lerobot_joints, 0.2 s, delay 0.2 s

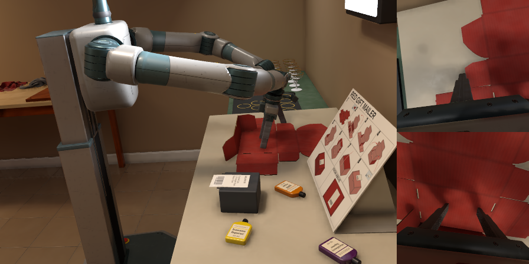R joints 77 12 -96 72 94 -82 69, 609 -12 17, -25 5 -97, -18 -98 0, 88. L joints 80 30 -102 81 70 -60 45, 746 184 16, 28 -5 -96, -22 -98 -1, 0. Torso joints 733. Base. Camera 321 -1438 632, 2 93 -36, 99 -6 -11
{"right_j1.pos": 76.6, "right_j2.pos": 12.1, "right_j3.pos": -95.9, "right_j4.pos": 71.7, "right_j5.pos": 93.8, "right_j6.pos": -82.4, "right_j7.pos": 69.3, "right_grip.pos": 69, "left_j1.pos": 79.7, "left_j2.pos": 30.3, "left_j3.pos": -101.6, "left_j4.pos": 80.6, "left_j5.pos": 70.5, "left_j6.pos": -60.2, "left_j7.pos": 44.7, "left_grip.pos": 0, "t1.pos": 733.4, "forward.pos": 0.0, "left.pos": 0.0, "turn_left.pos": 0.0}

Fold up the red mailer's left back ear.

{"right_j1.pos": 75.8, "right_j2.pos": 12.0, "right_j3.pos": -96.1, "right_j4.pos": 71.1, "right_j5.pos": 93.8, "right_j6.pos": -82.0, "right_j7.pos": 68.6, "right_grip.pos": 69, "left_j1.pos": 80.8, "left_j2.pos": 24.9, "left_j3.pos": -98.6, "left_j4.pos": 69.2, "left_j5.pos": 83.8, "left_j6.pos": -70.4, "left_j7.pos": 37.2, "left_grip.pos": 0, "t1.pos": 732.7, "forward.pos": 0.0, "left.pos": 0.0, "turn_left.pos": 0.0}
